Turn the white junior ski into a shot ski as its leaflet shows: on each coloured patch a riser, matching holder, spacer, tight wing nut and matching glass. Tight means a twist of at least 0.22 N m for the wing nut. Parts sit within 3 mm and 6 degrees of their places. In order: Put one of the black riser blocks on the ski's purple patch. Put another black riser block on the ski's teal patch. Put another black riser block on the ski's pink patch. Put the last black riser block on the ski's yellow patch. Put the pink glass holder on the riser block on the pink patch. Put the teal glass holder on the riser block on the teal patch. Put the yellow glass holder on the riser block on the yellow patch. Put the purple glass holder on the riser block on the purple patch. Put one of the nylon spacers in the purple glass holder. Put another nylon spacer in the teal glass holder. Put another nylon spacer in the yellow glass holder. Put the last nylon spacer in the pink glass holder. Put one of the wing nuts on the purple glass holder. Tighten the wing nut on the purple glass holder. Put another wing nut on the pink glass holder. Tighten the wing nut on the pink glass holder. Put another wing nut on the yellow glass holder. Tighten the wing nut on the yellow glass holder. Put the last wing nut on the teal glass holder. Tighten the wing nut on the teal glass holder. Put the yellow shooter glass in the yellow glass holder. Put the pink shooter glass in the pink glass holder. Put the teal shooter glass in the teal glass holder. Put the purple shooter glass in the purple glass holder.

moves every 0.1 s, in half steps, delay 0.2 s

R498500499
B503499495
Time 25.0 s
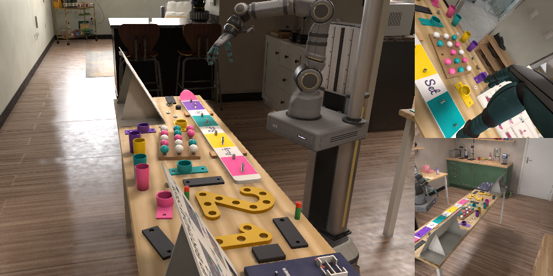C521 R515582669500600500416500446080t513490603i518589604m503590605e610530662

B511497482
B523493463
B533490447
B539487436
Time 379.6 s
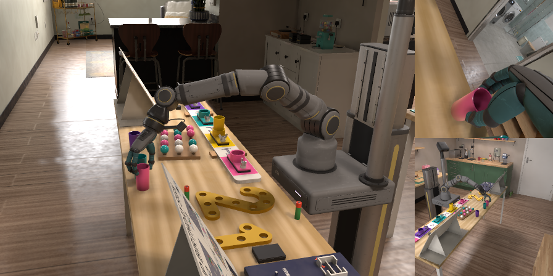C521 R454633521500600500428500430036t513514605i518563606m503563606e548574547

Rt501512498i499494499m500497499
R500496502t501512498i500492499m501495499
R500480502
R500458502
R500428502
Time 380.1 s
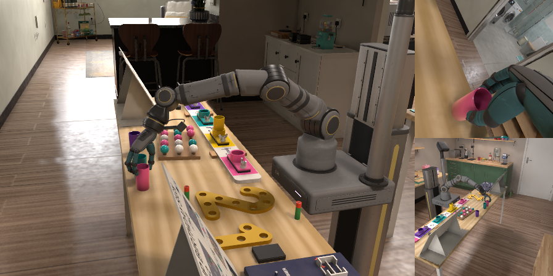C521 R454633521500600500428500430035t513515604i518564605m503563605e548574547

R500408502
R500396500
R500398500
R500408502
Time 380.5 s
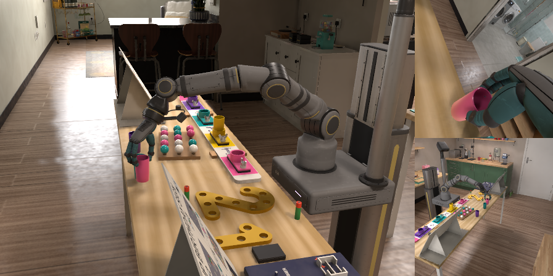C521 R454624521500600500428500430035t513515604i518563606m504563605e549573548

R500424502
R500452502
hold
R500492502500500500500
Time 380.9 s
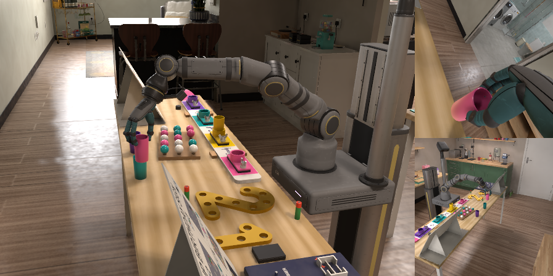C521 R454609521500600500428500430035t513515604i518563606m504563605e548572550

hold
hold
hold
B500496500
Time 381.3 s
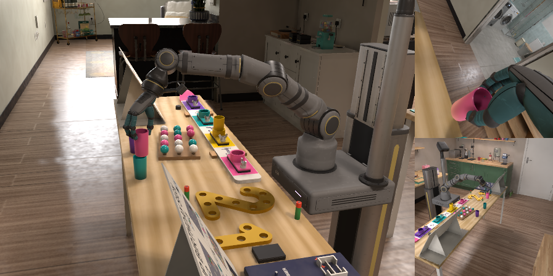C521 R454606521500600500428500430035t513515604i518563606m504563605e547572551

B500486500
B500470500
B500455499
B500444499
B499438499
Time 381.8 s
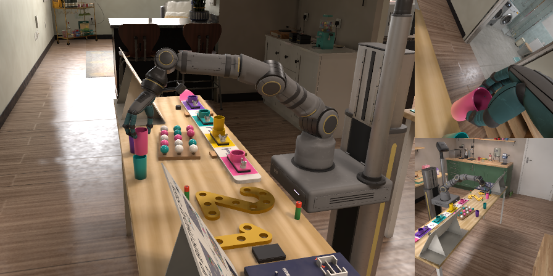C521 R453606525500600500428500430035t513515604i518563606m504563605e546572556

B499437499
B499440499
B500449499
B500461500
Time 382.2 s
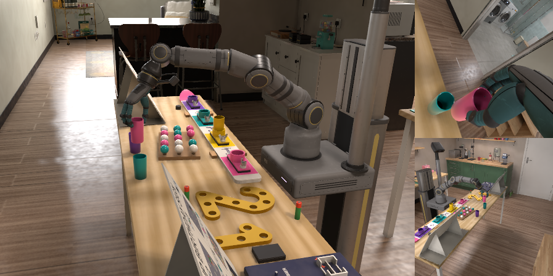C521 R447606549500600500428500430035t513515604i518563606m504563605e540572579

B500477500
hold
hold
hold
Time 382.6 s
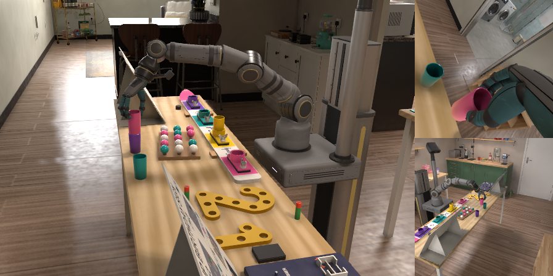C521 R442606565500600500428500431035t513515604i518563606m504563605e536572594

hold
hold
R524500501500488500500
R550502499500474500500
